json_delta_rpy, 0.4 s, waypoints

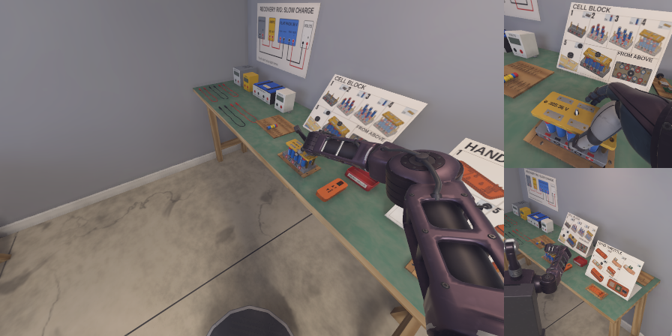R 726 -109 78, 41 36 -84, 66 -75 0, 68, tips 13 -1 105, 20 80 106, 5 80 105, -9 34 52, -18 33 48. Base. Camera 133 13 527, 70 12 -70, 17 -99 0

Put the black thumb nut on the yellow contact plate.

{"arm": {"position": {"x": -20.4, "y": -22.7, "z": 58.2}, "rotation": {"roll": -1.2, "pitch": 2.2, "yaw": 4.4}, "grip": 0.84, "thumb": {"thumb_x": -0.6, "thumb_y": 0.4, "thumb_z": 0.0}, "index": {"index_x": -0.1, "index_y": 0.0, "index_z": -0.1}, "middle": {"middle_x": 0.0, "middle_y": -0.1, "middle_z": 0.0}, "ring": {"ring_x": 0.0, "ring_y": -0.1, "ring_z": 2.6}, "little": {"little_x": 0.0, "little_y": 0.0, "little_z": 1.5}}, "base": {"forward": 0.0, "left": 0.2, "turn_left": 0.0}}
